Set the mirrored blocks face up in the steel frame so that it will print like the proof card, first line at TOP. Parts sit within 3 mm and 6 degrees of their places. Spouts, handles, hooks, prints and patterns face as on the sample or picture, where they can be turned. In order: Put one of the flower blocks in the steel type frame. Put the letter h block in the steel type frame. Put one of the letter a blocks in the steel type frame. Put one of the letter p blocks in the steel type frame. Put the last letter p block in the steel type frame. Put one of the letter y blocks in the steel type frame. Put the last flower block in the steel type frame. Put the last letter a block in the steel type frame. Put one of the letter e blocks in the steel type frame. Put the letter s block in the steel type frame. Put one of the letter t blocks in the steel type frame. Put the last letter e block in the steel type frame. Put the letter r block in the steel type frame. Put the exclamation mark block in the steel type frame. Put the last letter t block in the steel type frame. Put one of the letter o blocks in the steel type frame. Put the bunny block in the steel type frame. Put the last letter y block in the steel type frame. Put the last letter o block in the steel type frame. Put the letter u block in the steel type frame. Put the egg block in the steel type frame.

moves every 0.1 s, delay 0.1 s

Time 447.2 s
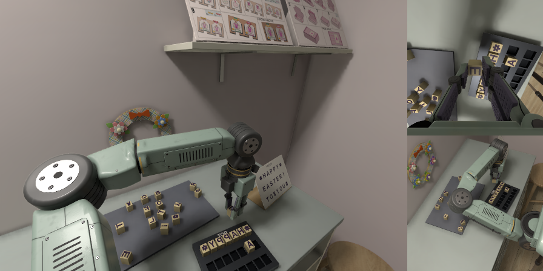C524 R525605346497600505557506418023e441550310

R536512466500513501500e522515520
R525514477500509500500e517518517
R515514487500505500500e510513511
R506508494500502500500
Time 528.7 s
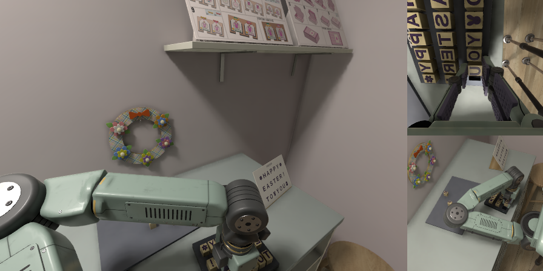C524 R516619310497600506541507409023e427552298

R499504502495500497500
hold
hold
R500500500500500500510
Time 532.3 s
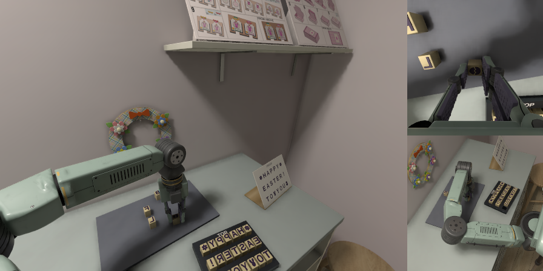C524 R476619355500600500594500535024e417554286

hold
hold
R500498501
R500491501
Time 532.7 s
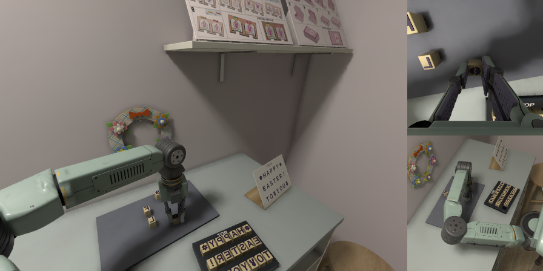C524 R476619355500600500594500535023e417554286

R501483499500501500500
R506474492501507500500
R511470484501514500500
R519475473501524501500
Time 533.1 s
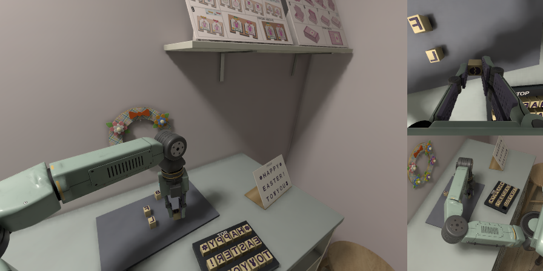C524 R478610352500600501596500528023e418551285

R525485466500532501500
R527492462500535501500e497505499
R528496461500535501500e497508502
R528499461501536502500
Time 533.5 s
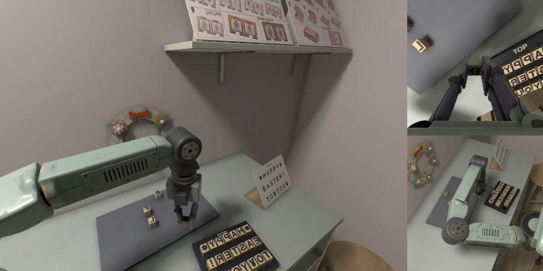C524 R488604337499600503598502481023e417550282

R528501462500536502500
R528503461500536502500
R528505461500535502500
R526508464500533502500
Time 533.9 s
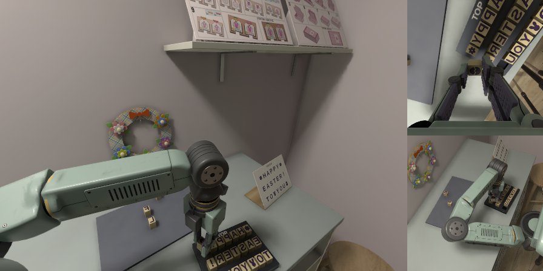C524 R499605322497600506578506438023e417552285

R523511469499529502500
R516513478499520501500
R510513487499512500500
R504508494500505500500
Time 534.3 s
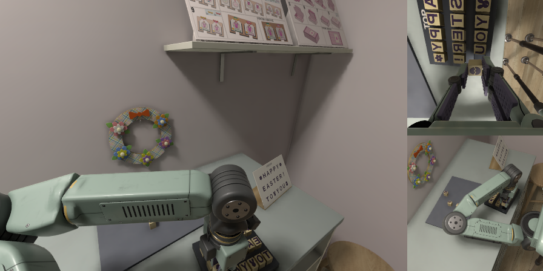C524 R509609309496600507545508411023e421554292

R501503498500501500500
R500500500
hold
hold
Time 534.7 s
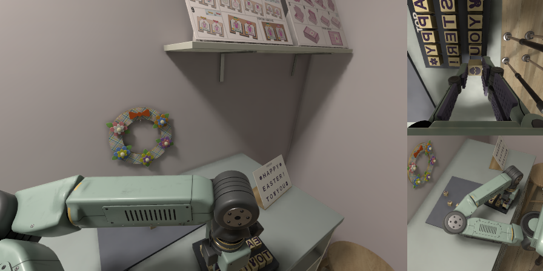C524 R510611307497600507541508409023e422555293

hold
R500506500
R500511500
R500512500
R500512500
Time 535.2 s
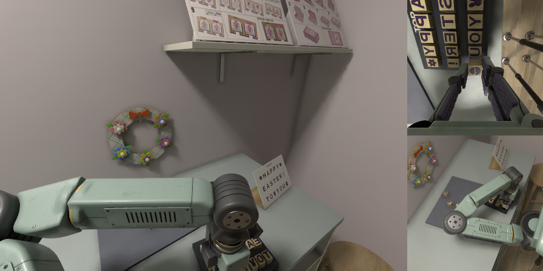C524 R510613307497600507541508409023e422556294

R500510500
R500509500
R499507501496501498500e496513501
R499506502493501497500
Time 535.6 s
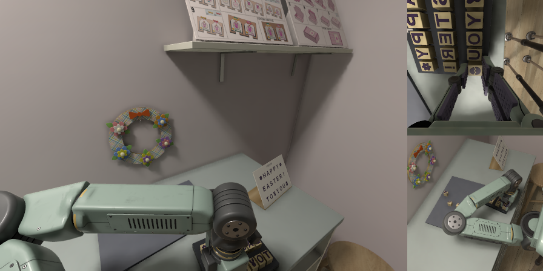C524 R510618307497600507541508409023e422557294

R499504502495500498500
hold
hold
R500500500500500500510
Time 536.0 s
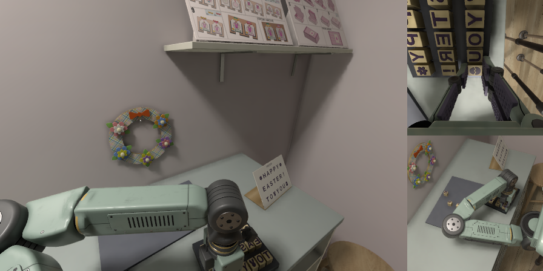C524 R509620308500600500541500409023e420562294

R500500500500500500507
hold
hold
R500495500
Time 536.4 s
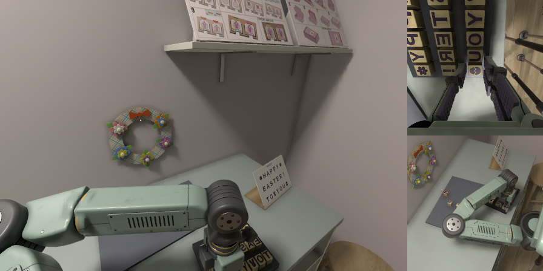C524 R509620308500600500541500409031e420562294

R500486500
R502473502
R504460504
R509453511500500500540
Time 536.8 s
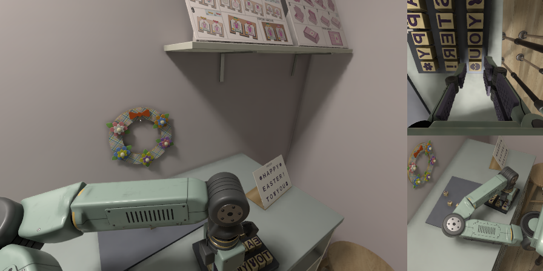C524 R510614308500600500541500409031e421559294

R516452521500500500540
R522456529500500500540
R526465533500500500540
R524477529500500500540
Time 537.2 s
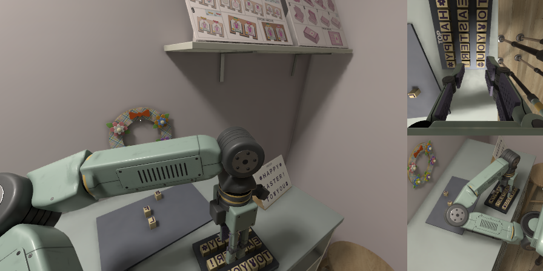C524 R516593317500600500541500409042e429549298

R518486523500500500540
R510492514500500500540
R504497505501500500532
hold
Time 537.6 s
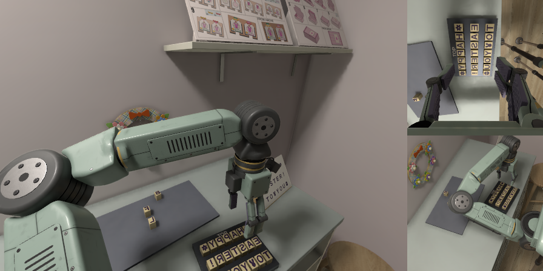C524 R524586326500600500541500409072e438544304

hold
hold
hold
hold
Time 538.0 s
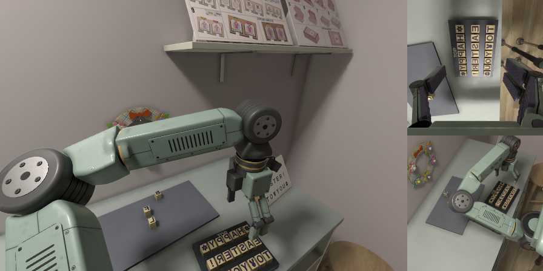C524 R524586327500600500541501409100e439544304

hold
hold
hold
hold
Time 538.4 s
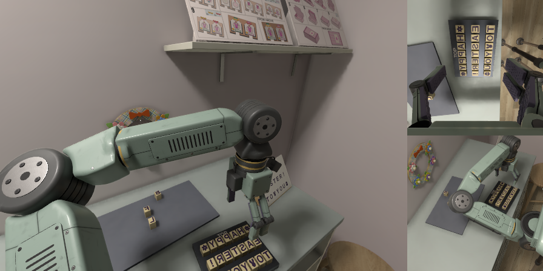C524 R524586327500600501541501409100e439544304

hold
hold
